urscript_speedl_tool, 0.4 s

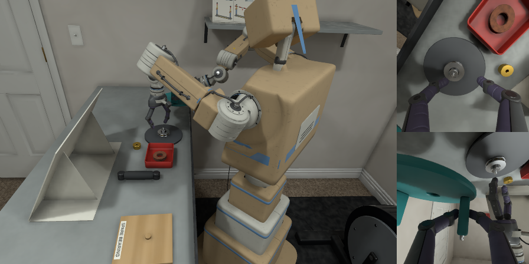R -91 485 1061, -86 50 6, -7 0 -100, 11, tips 0 -13 145, 0 14 146. L -156 572 952, 0 100 1, -70 0 -72, 54, tips 0 36 146, 0 -35 146. Base. Camera 653, 2 54 84, 100 -4 0

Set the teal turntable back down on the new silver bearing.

speedl(in_tool([0.030, 0.177, 0.054, -0.23, 0.03, -0.22]), a=5) # right
rq_move(255) # right
set_thumb([0.000, 0.000, 0.000]) # right
set_index([0.000, 0.000, 0.000]) # right
speedl(in_tool([-0.018, 0.193, 0.017, -0.01, 0.01, -1.66]), a=5) # left
rq_move(173) # left
set_thumb([0.000, -0.014, -0.002]) # left
set_index([0.000, 0.023, -0.002]) # left
set_base([0.000, 0.000, 0.000])
